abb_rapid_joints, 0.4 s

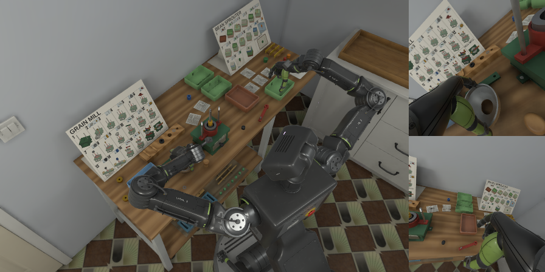R joints 144 71 -108 109 -82 81 -127, 439 -310 319, 4 25 -97, 98 -18 -1, 53, tips 15 0 125, 15 92 125, 7 44 74, -10 40 66, -21 39 60. L joints 111 44 -121 124 55 -73 103, 464 177 54, 0 0 -100, -97 -24 0, 96, tips 15 10 123, 24 -101 125, 6 -100 126, -9 -40 60, -21 -40 54. Torso joints 337. Base. Camera -218 490 1287, 49 -31 -81, -55 -83 -1
T_ROB_R: MoveAbsJ [143.7,71.1,-108.4,108.7,-82.2,81.2,-126.8], vmax, fine, tool0;
T_ROB_R: g_MoveTo 52.6;
T_ROB_R: Set_thumb [15.2,0.4,124.5];
T_ROB_R: Set_index [15.2,92.4,125.2];
T_ROB_R: Set_middle [6.5,43.6,74.4];
T_ROB_R: Set_ring [-9.7,40.2,65.8];
T_ROB_R: Set_little [-21.2,39.3,59.8];
T_ROB_L: MoveAbsJ [110.9,43.5,-121.0,123.6,55.1,-72.6,102.7], vmax, fine, tool0;
T_ROB_L: g_MoveTo 96.0;
T_ROB_L: Set_thumb [14.7,10.5,123.5];
T_ROB_L: Set_index [24.2,-100.5,125.0];
T_ROB_L: Set_middle [6.2,-100.5,125.6];
T_ROB_L: Set_ring [-9.4,-40.2,59.6];
T_ROB_L: Set_little [-21.2,-39.9,54.2];
Set_torso [337.1];
Set_base [0.0,0.0,0.0];

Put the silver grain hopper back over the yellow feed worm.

T_ROB_R: g_MoveTo 52.7;
T_ROB_R: Set_thumb [15.1,-0.3,124.5];
T_ROB_R: Set_index [15.2,92.3,125.2];
T_ROB_R: Set_middle [6.6,43.6,75.1];
T_ROB_R: Set_ring [-9.7,40.3,65.7];
T_ROB_R: Set_little [-21.1,39.3,59.8];
T_ROB_L: MoveAbsJ [111.8,43.7,-120.3,123.8,56.3,-73.2,102.1], vmax, fine, tool0;
T_ROB_L: g_MoveTo 81.0;
T_ROB_L: Set_thumb [15.8,-16.0,127.9];
T_ROB_L: Set_index [23.1,-84.9,127.1];
T_ROB_L: Set_middle [6.3,-89.2,126.1];
T_ROB_L: Set_ring [-10.4,-41.2,57.1];
T_ROB_L: Set_little [-21.2,-40.6,52.5];
Set_base [0.1,-0.1,0.0];
